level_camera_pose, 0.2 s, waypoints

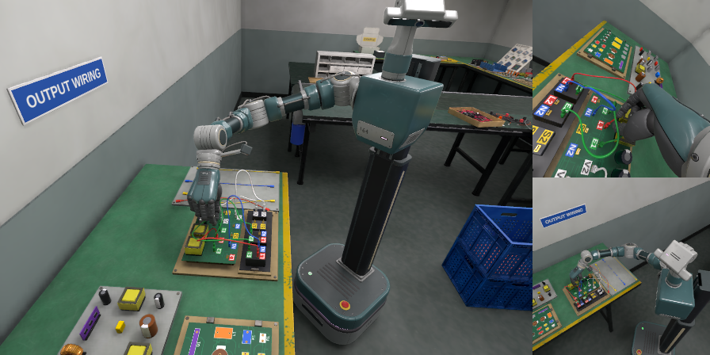R -115 520 590, 11 99 -7, -15 -6 -99, 0, tips 15 35 124, 16 58 125, 6 43 74, -10 40 66, -21 40 59. Base. Camera 1425, 3 54 84, 100 -5 0
R471630397511599493485494401000t500500500i500500500m500500500r500500500l500500500 B500500500

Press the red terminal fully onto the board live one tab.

R474637397511599493485495401000i500501500l500499501
